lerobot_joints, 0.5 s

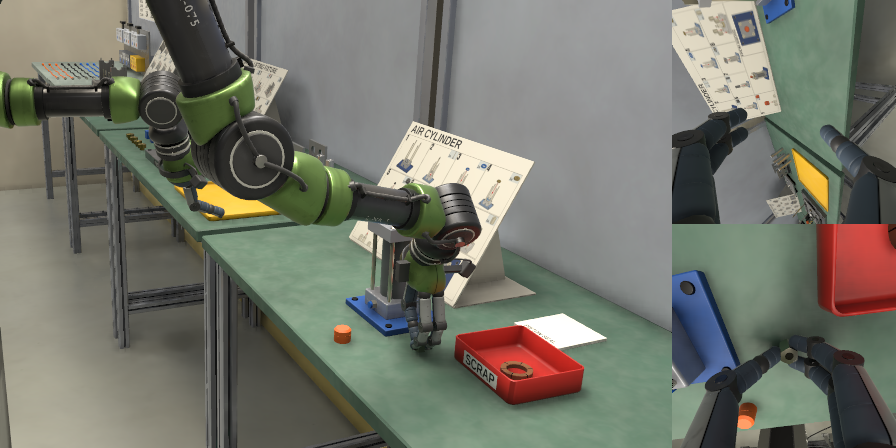R joints -3 16 61 41 -74 87, 550 -128 23, 0 0 -100, -9 -100 0, 5, tips 0 -10 144, 12 14 147, -12 10 146. L joints -17 -37 129 -21 -83 13, 363 227 188, 81 14 -56, -58 29 -77, 80, tips 0 49 145, 12 -48 147, -12 -48 147. Torso joints 833. Base. Camera -93 -1100 569, 43 85 -30, 90 -44 4
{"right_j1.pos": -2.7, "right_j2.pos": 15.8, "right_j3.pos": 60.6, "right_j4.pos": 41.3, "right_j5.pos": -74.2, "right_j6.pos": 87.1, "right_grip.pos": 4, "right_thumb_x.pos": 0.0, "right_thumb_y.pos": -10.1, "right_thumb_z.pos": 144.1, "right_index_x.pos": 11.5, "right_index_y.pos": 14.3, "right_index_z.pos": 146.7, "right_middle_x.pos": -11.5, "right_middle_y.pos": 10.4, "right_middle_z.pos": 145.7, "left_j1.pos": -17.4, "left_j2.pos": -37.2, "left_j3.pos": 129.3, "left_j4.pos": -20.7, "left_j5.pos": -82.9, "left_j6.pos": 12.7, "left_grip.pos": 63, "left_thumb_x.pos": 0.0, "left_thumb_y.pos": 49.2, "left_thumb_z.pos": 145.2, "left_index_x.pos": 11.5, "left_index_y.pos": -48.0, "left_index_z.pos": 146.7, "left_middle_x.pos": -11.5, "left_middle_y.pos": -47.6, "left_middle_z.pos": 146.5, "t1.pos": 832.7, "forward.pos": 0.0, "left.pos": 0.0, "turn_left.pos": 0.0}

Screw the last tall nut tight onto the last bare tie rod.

{"right_j1.pos": -2.8, "right_j2.pos": 13.6, "right_j3.pos": 71.1, "right_j4.pos": 40.1, "right_j5.pos": -80.5, "right_j6.pos": 92.8, "right_grip.pos": 0, "right_thumb_x.pos": 0.0, "right_thumb_y.pos": 2.4, "right_thumb_z.pos": 138.1, "right_index_x.pos": 11.5, "right_index_y.pos": 1.0, "right_index_z.pos": 141.3, "right_middle_x.pos": -11.5, "right_middle_y.pos": 0.9, "right_middle_z.pos": 141.8, "left_j1.pos": -17.5, "left_j2.pos": -37.2, "left_j3.pos": 129.3, "left_j4.pos": -20.7, "left_j5.pos": -82.9, "left_j6.pos": 12.7, "left_grip.pos": 64, "left_thumb_x.pos": 0.0, "left_thumb_y.pos": 49.4, "left_thumb_z.pos": 145.2, "left_index_x.pos": 11.5, "left_index_y.pos": -47.6, "left_index_z.pos": 146.4, "left_middle_x.pos": -11.5, "left_middle_y.pos": -47.3, "left_middle_z.pos": 146.4, "t1.pos": 832.7, "forward.pos": 0.1, "left.pos": 0.1, "turn_left.pos": 0.0}
